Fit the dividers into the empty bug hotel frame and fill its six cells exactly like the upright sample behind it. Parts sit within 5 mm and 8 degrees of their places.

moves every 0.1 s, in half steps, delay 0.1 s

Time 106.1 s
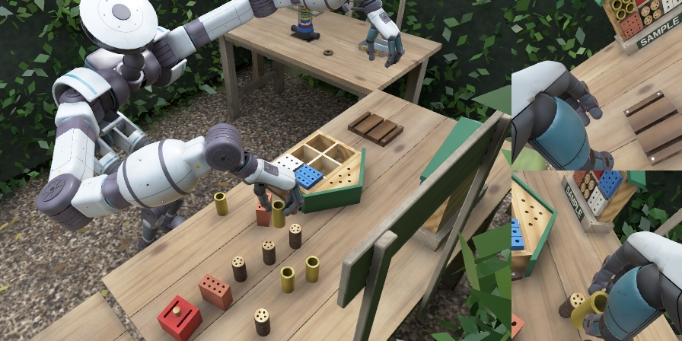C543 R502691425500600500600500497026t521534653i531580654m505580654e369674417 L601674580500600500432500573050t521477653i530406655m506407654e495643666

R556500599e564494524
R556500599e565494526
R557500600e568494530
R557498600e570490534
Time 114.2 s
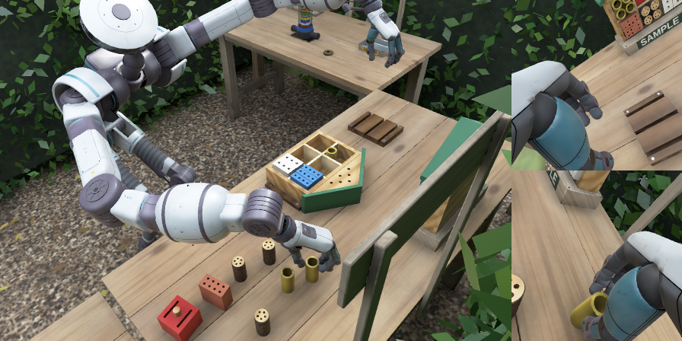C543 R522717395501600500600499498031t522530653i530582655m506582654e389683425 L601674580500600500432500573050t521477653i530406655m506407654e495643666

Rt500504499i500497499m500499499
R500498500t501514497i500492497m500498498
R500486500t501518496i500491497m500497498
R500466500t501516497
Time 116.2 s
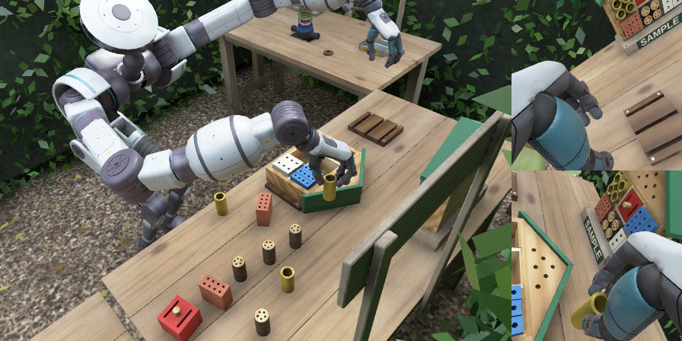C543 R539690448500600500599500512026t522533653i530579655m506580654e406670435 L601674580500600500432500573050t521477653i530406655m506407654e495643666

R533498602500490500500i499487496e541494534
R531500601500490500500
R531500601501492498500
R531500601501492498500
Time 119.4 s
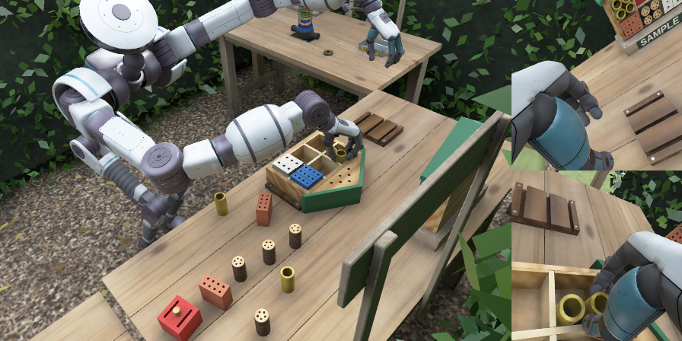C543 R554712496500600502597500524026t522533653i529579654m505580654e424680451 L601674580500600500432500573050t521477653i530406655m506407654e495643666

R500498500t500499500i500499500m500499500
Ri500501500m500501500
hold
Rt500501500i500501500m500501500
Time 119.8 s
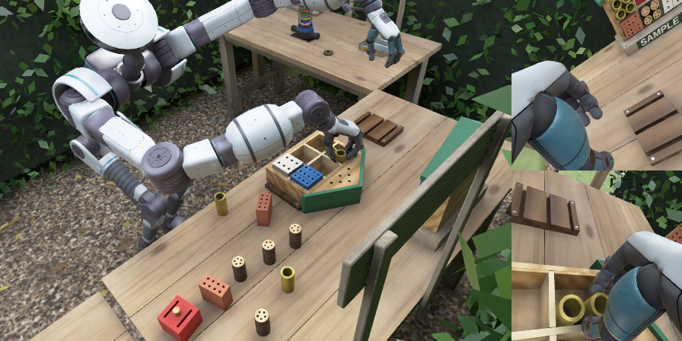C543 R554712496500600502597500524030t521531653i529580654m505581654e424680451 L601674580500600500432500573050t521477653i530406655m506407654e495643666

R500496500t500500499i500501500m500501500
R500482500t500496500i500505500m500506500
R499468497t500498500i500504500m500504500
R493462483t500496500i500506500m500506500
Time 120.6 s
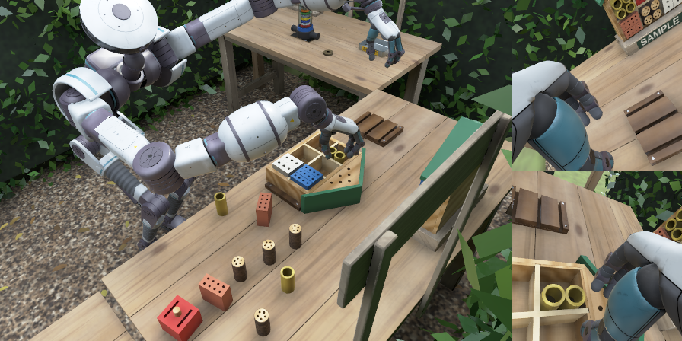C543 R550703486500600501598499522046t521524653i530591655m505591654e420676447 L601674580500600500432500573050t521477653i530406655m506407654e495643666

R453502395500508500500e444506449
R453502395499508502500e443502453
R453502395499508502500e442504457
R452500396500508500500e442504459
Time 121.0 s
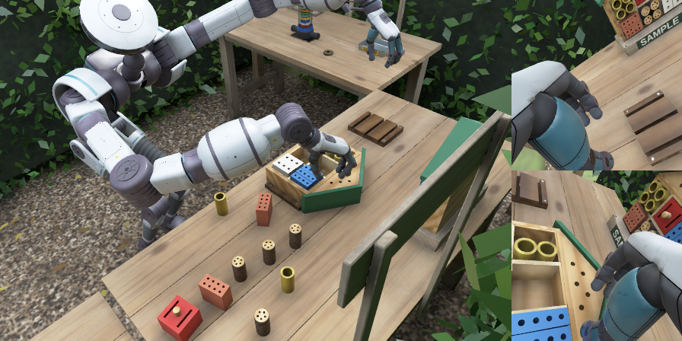C543 R539704463500600501599500516047t521524653i530591655m505591654e407677436 L601674580500600500432500573050t521477653i530406655m506407654e495644666

R453500395500508500500e445502463
R453500395499508502500
R453502395499508502500
R452502396500508500500
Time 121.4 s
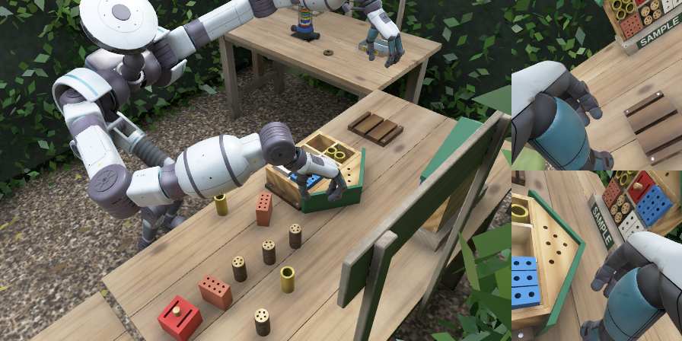C543 R529704441500600501599500510047t521524653i530591655m505591654e395678428 L601674580500600500432500573050t521477653i530406655m506407654e495643666

R453500395500508500500e450498475
R453502395497508501500e455494478
R453500395497510501500e456496481
R452504396499510502500e461500483
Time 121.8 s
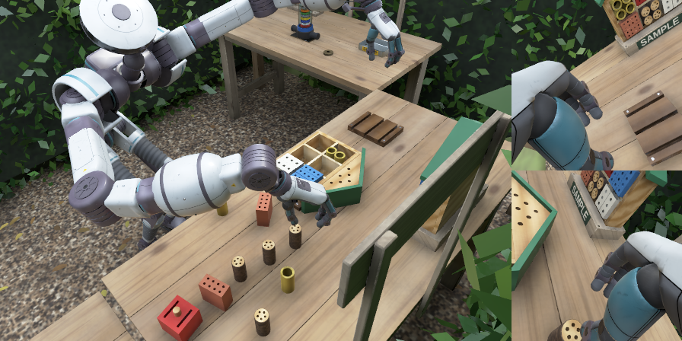C543 R519704418501600500600499505047t521524653i530591655m505591654e385679423 L600674580500600500432500573050t521477653i530406655m506407654e495643666

R454504397500508500500e465502485
R456510401500506500500e468500487
R459512407497506501500
R469510431
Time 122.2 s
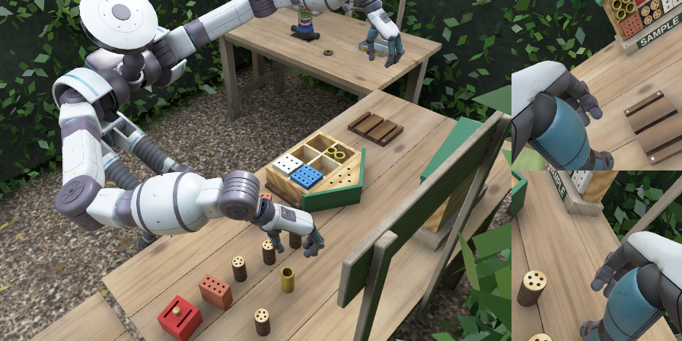C543 R509705397500600501600500499047t521524653i530591655m505591654e377679420 L601674580500600500432500573050t521477653i530406655m506407654e495643666

R479510455
R489506478500500500500
hold
hold
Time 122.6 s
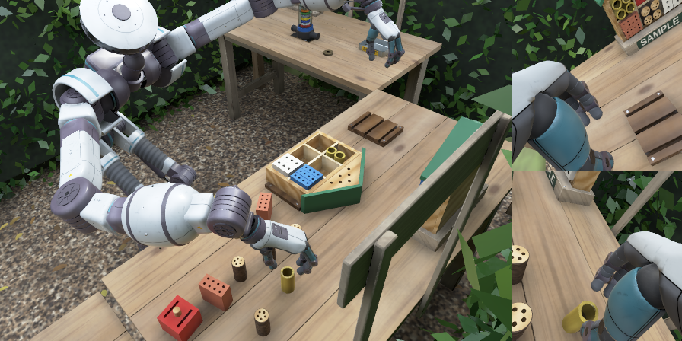C543 R505707388501600500600499498047t521524653i530591655m505591654e374680419 L601674580500600500432500573050t521477653i530406655m506407654e495643666

hold
R500500500
R500504500
R500518500
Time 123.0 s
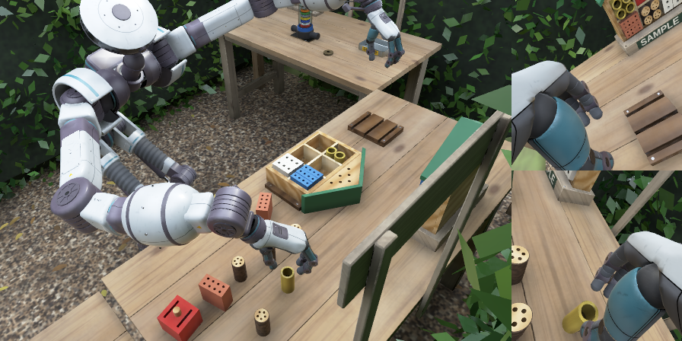C543 R505707388500600500600500498047t521524653i530591655m505591654e374680419 L601674580500600500432500573050t521477653i530406655m506407654e495643666

R500536500
R500544500
R500544500t500502500i500499500m501498500
R500528500t500505500i500495500m501495500
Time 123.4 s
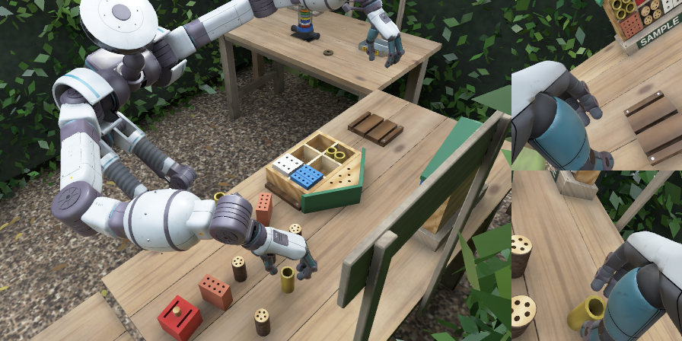C543 R505714388500600500600500498047t521524653i530591655m505591654e373683419 L601674580500600500432500573050t521477653i530406655m506407654e495643666

R500512500m500495500
Ri500495500m500495500
R500502500t500503500i500495500m500495500
Ri500495500m500495500
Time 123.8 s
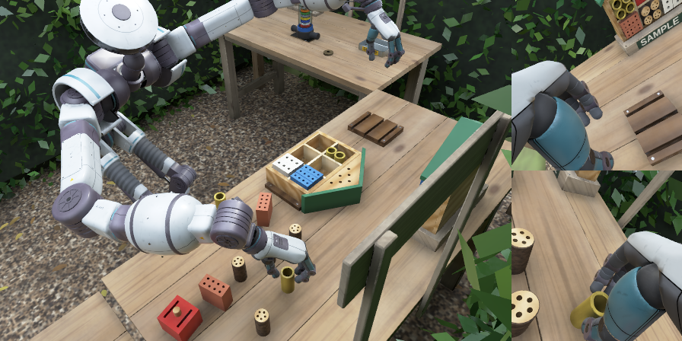C543 R505717388500600500600500498036t521529653i530585655m506585654e373685418 L601674580500600500432500573050t521477653i530406655m506407654e495643666

Rt500503500i500495500m500495500
Rt500503500i500495500m500495500
Rt500499500i501500500m500495500
Rt500504499i500497499m500499499
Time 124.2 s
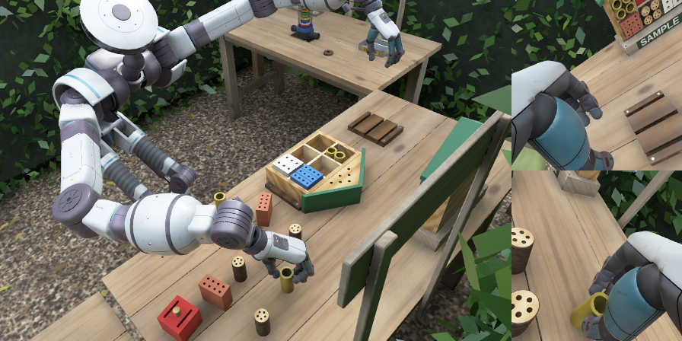C543 R505717388500600500600500498030t521530653i530580655m506580655e373685418 L601674580500600500432500573050t521477653i530406655m506407654e495643666

R500498500t501513497i500492497m500498498
R500486500t501518496i499490497m500497498
R500466500t501516497e503478499
R500438500i500490498m500495499
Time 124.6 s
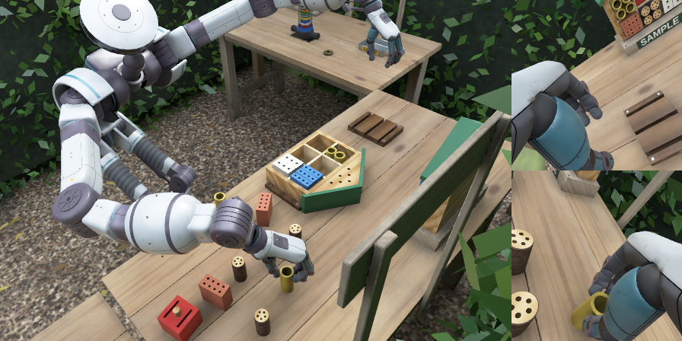C543 R505714388500600500600500498027t521533653i530579654m506580654e373683418 L601674580500600500432500573050t521477653i530406655m506407654e495644666

R501416503
R503410511m501494498
R510416524i499490497
R520438547e517464507
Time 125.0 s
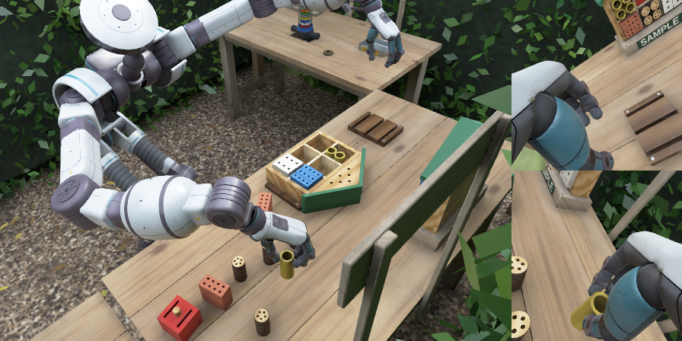C543 R505696391501600500600499498027t521532653i530579655m506580654e376675419 L601674580500600500432500573050t521477653i530406655m506407654e495644666

R531460574
R539480592
R542494598t502516496i500489497
R541500600t502518495i500488496m500494498
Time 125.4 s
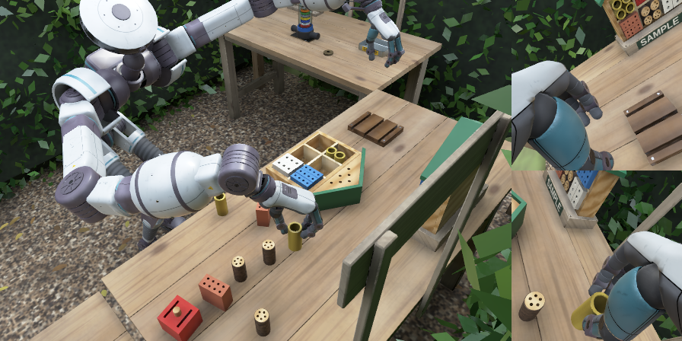C543 R512691406500600500600500498027t521532653i530579655m506579654e379672421 L600674580500600500432500573050t521477653i530406655m506407654e495643666

R540500602t502521494i500486495m500493497e527494513
R541500600t502522494
R541498600
R540500602
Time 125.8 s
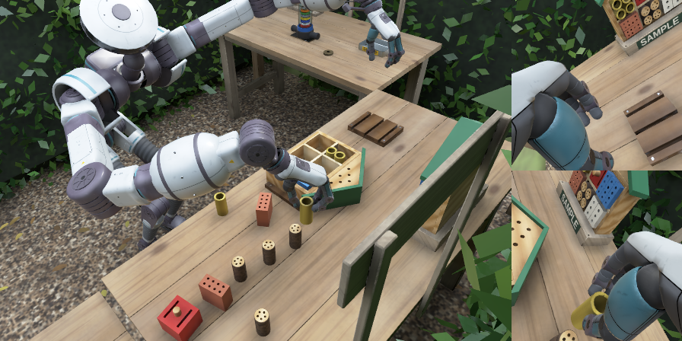C543 R521691427500600500600500498026t521533653i531579654m506579654e386672423 L600674580500600500432500573050t521477653i530406655m506407654e495643666

R541500600e540490522
R541500600
R540498602
R540500602
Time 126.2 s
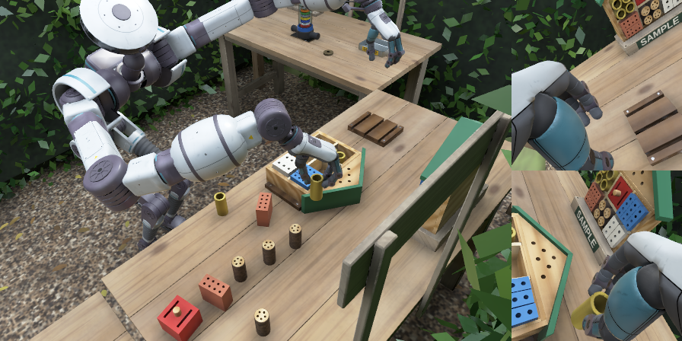C543 R531691451500600500600500498026t521533653i531579654m506579654e398670430 L601674580500600500432500573050t521477653i530406655m506407654e495643666

R541500600e552490535
R541500600e552486538
R540498602e555488541
R540500602e557492545
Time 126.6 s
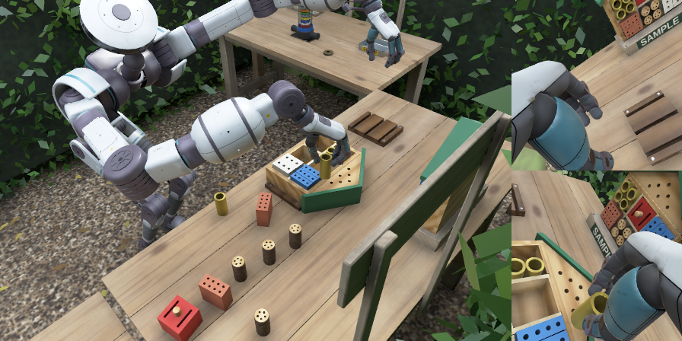C543 R540691473500600500600500498026t521533653i531579654m506579654e410668438 L601674580500600500432500573050t521477653i530406655m506407654e495644666

R541498600e556490549
R541500600e554490552
R539500599e554490555
R537506595e551496553
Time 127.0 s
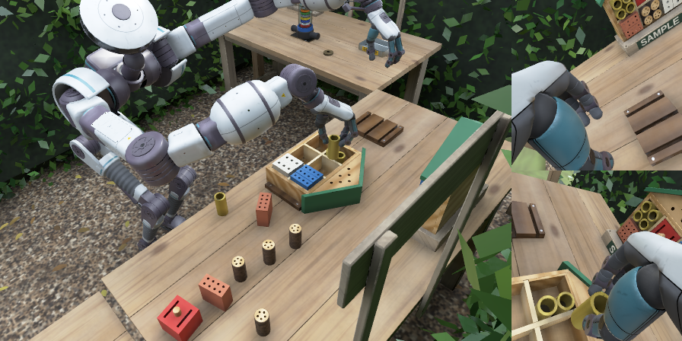C543 R548690492500600500600500498026t521533653i531579654m506579654e419666446 L601674580500600500432500573050t521477653i530406655m506407654e495643666

R535510585e546496553
R528508565
R517502544
R505506521
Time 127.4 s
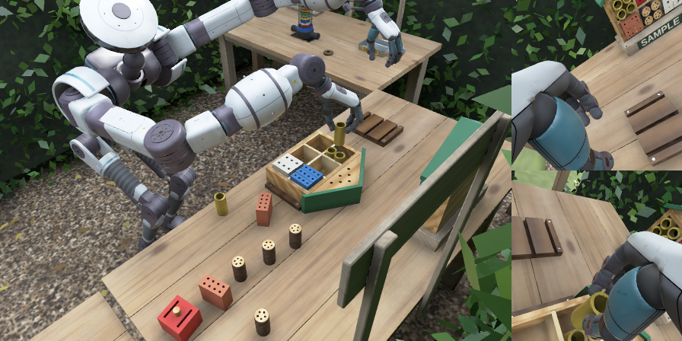C543 R555692509499600499600501498026t521533653i531579654m506579654e429666458 L601674580500600500432500573050t521477653i530406655m506407654e495643666

hold
hold
hold
R502502496504500500500
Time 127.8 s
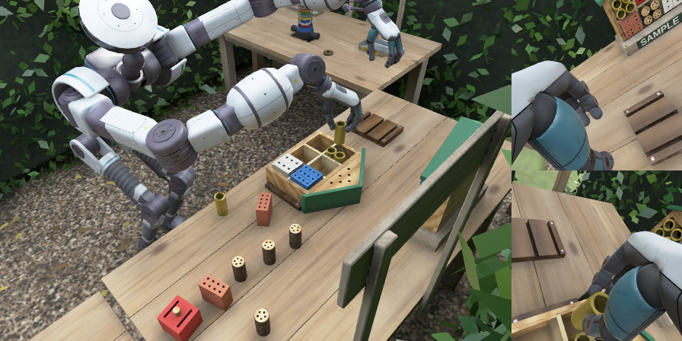C543 R555692509500600500600500498026t521533653i531579654m506579654e430666458 L601674580500600500432500573050t521477653i530406655m506407654e495643666

R505506496507500499500
R505510496
R501510498
R500512500
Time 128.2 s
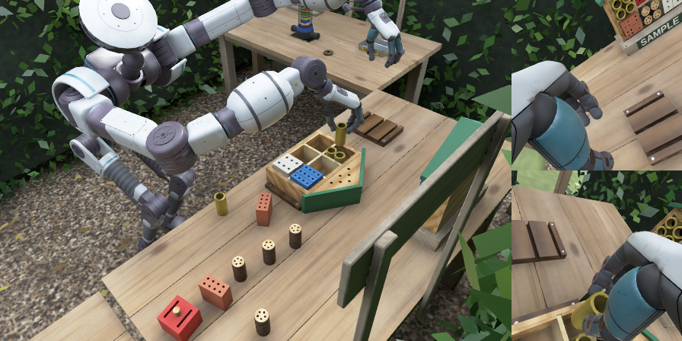C543 R556694509500600503600500498026t521533653i531579654m506579654e429668458 L601674580500600500432500573050t521477653i530406655m506407654e495643666

R499518502
R497522501
R498522499
R499524497
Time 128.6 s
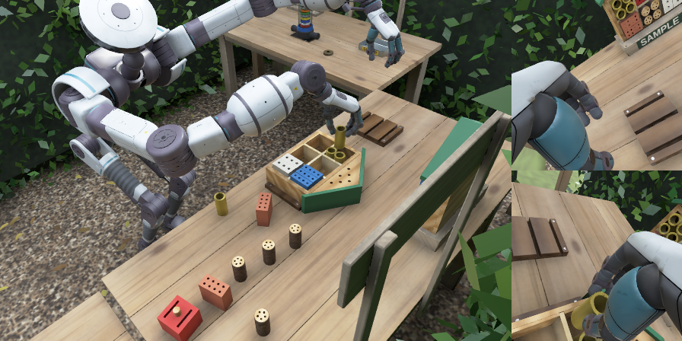C543 R555698509500600503600500498026t521533653i531579654m506579654e429670457 L601674580500600500432500573050t521477653i530406655m506407654e495643666

R500526500
R499530502e498510495
R499534502e498512495
R499540502e497518494
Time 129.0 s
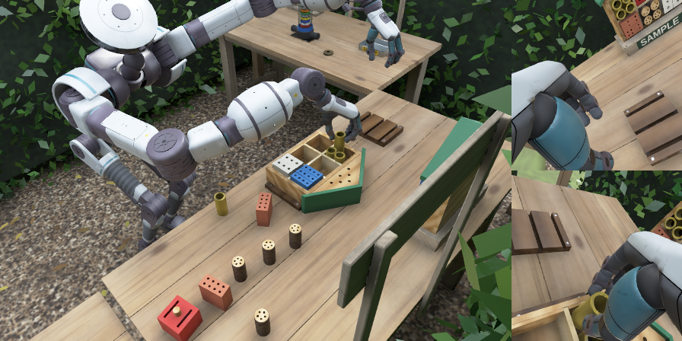C543 R555704509500600503600500498026t521533653i531579654m506579654e429672456 L601674580500600500432500573050t521477653i530406655m506407654e495643666

R499540502
R499534502
R500520500
R500508500
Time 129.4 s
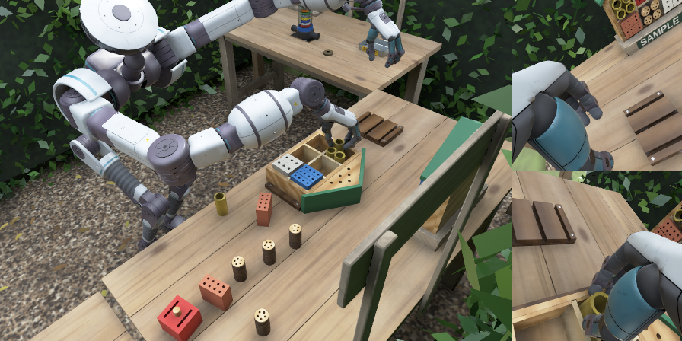C543 R555711509500600503600500498026t521533653i531579654m506579654e428676456 L601674580500600500432500573050t521477653i530406655m506407654e495644666

hold
hold
Rt501511498i499493498m500496499
R500498500t501500500i500499500m500499500
Rt500499500i500501500m500501500
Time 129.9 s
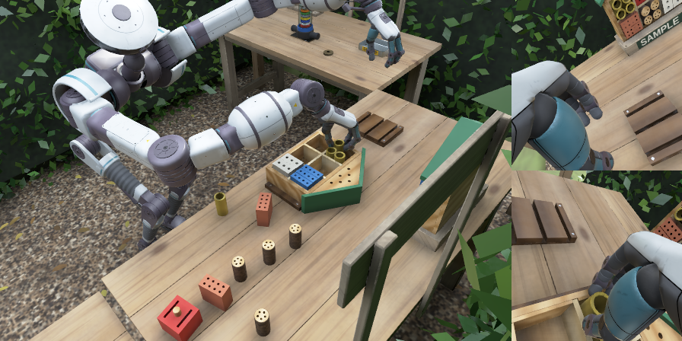C543 R555712509500600503600500498027t521532653i530579654m505579654e428677455 L601674580500600500432500573050t521477653i530406655m506407654e495644666

hold
R500498500t500500499i500501500m500501500
R500496500i500501500m500502500
R500484500t500496500i500505500m500506500
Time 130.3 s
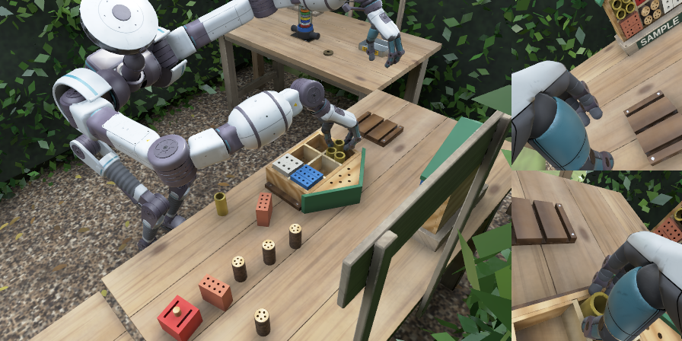C543 R555712509500600503600500498031t522530653i531581655m505581654e428677455 L601674580500600500432500573050t521477653i530406655m506407654e495644666

R498472499t500498501m500504500
R486462492t500496501i500506500m500506500
R468462483t500495500i499507500m500506500
R442474468t500497500e456486451
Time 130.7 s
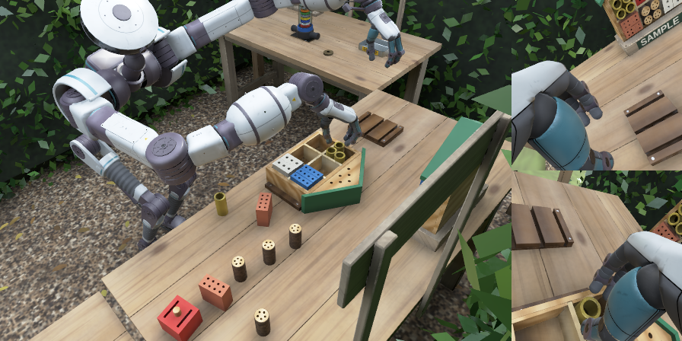C543 R552704508500600503600500498043t521526653i530588655m505589654e426674453 L601674580500600500432500573050t521477653i530406655m506407654e495644666

R419490456e436496433
R405498448e424504427
R403502447499500502500e418506428
R402502449e419506435
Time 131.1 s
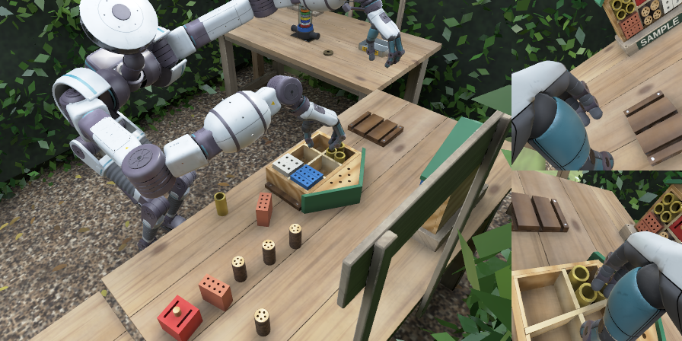C543 R536703499501600502600499498047t521524653i530591655m505591654e415674442 L601674580500600500432500573050t521477653i530406655m506407654e495643666

R402502449e412508436
R401500448e411506442
R400502445e407506445
R402500446499500502500e406502451
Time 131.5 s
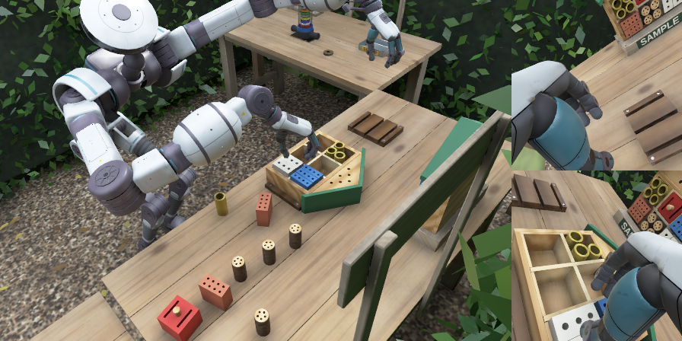C543 R515703489501600502600499498047t521524653i530591655m505591654e396675429 L601674580500600500432500573050t521477653i530406655m506407654e495644666

R401502448e405502457
R402500449
R402502446
R402504446500500504500
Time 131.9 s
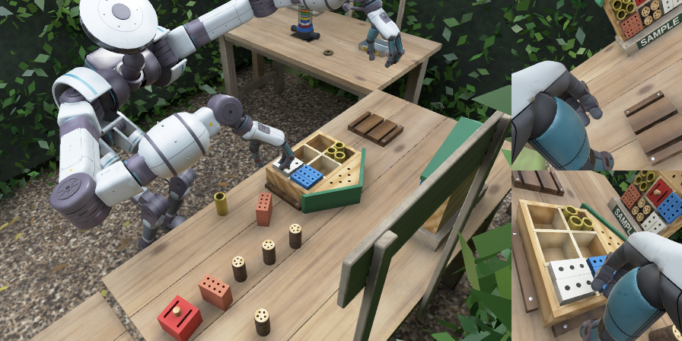C543 R494703478501600501600499497047t521524653i530592655m505591654e375676419 L601674580500600500432500573050t521477653i530406655m506407654e495643666

R402502446498500504500e394498474
R401502448e386494479
R402506449
R409510450
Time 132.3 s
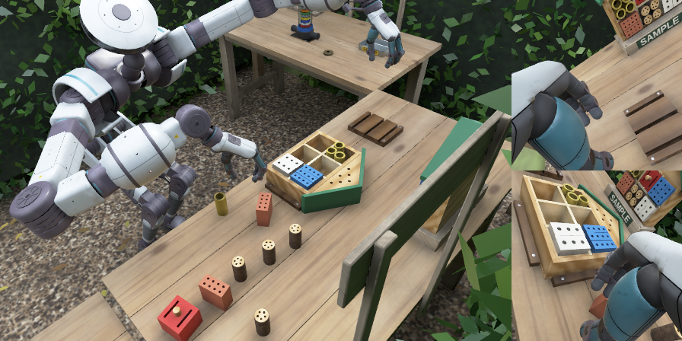C543 R473704467501600500600499497047t521524653i530592655m505591654e351677413 L601674580500600500432500573050t521477653i530406655m506407654e495643666

R416516454
R437516466
R458512477
R481506489499500502500
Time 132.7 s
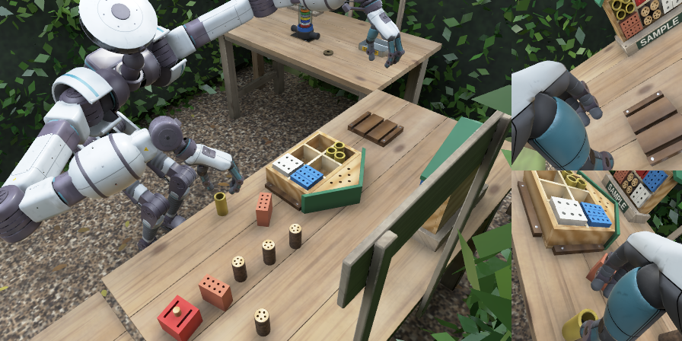C543 R457707459501600500600500497047t521524653i530592655m505591654e330678413 L600674580500600500432500573050t521477653i530406655m506407654e495643666

R495502497
hold
hold
R500518500
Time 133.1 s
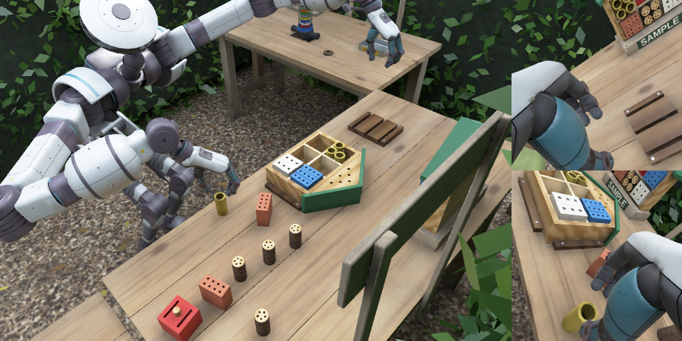C543 R456707458500600500600500497047t521524653i530592655m505591654e327678413 L601674580500600500432500573050t521477653i530406655m506407654e495643666

R500538500
R500546500
R500542500t500503500i500498500m500498500
R500528500t500507500i500495500m500495500e491502500
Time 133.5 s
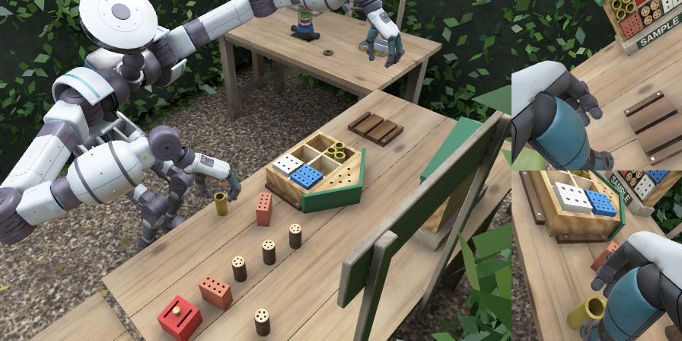C543 R455715458500600500600500497047t521524653i530591655m505591654e326680413 L601674580500600500432500573050t521477653i530406655m506407654e495643666

R500512500
R500502500t500505500i500495500m500495500
Rt500504500i500495500m500495500
R500502500t500504500i500495500m500495500
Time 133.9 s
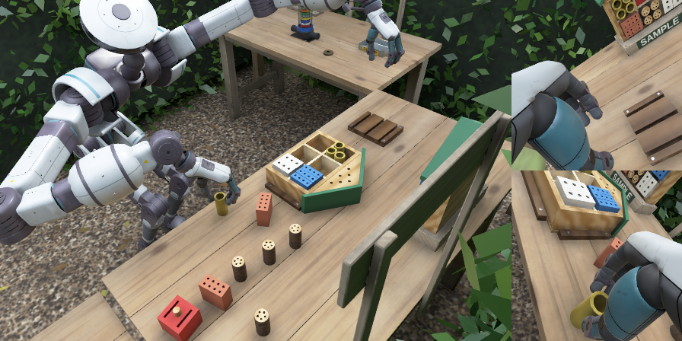C543 R455717458500600500600500497033t522532653i530585655m505584655e325680413 L601674580500600500432500573050t521477653i530406655m506407654e495643666

Rt500501500i500495500m500495500
Rt500499500i500501500m500495500
Rt500509498i500495499m500498499
Rt501519495i500490497m501497498
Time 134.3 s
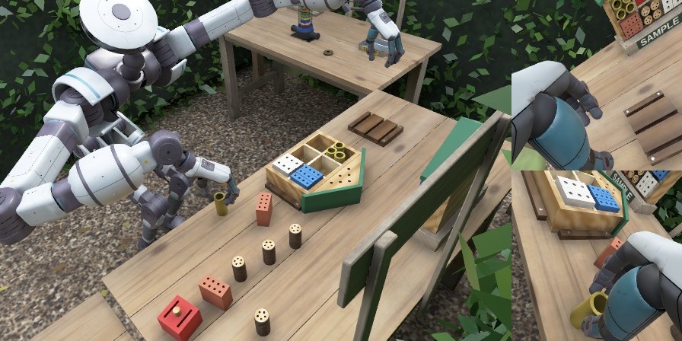C543 R455718458500600500600500497031t522531654i530583655m505580655e325680413 L601674580500600500432500573050t521477653i530406655m506407654e495643666

R500498500t501519495i500489497m501497498
R500484500t501516496m501495498
R500462500t501516496i499489497m500494498
R500432500
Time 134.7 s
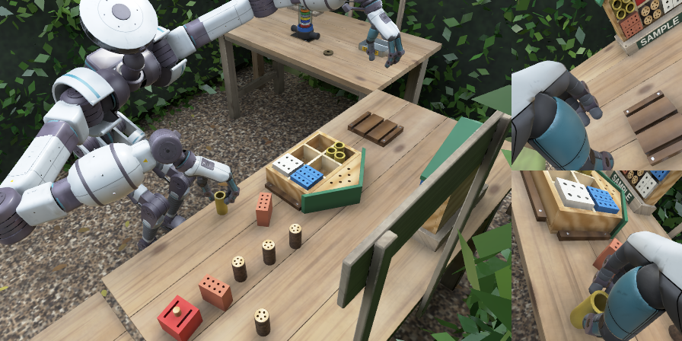C543 R455715458500600500600500497027t522534653i530582655m506581654e325680413 L601674580500600500432500573050t521477653i530406655m506407654e495643666

R502412501t501517496
R512406507i500488497e533470498
R527416513t501518496m501494498e551468498
R556438523t501519495i500487497m501493498e578478499
